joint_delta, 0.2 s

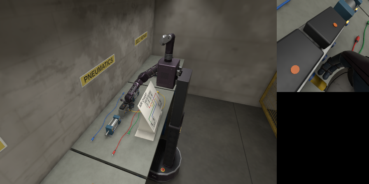R joints 53 -5 -108 60 -125 81 -13, 395 69 60, -1 29 -96, 7 -95 -29, 33, tips 12 16 105, 20 62 106, 5 62 106, -8 35 53, -18 33 47. Torso joints 934. Base. Camera -197 1148 1132, 34 -75 -56, -91 -41 0

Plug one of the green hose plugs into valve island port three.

R541509465554544502537501t500500500i500500500m500500500r500500501l500501502 B500500500
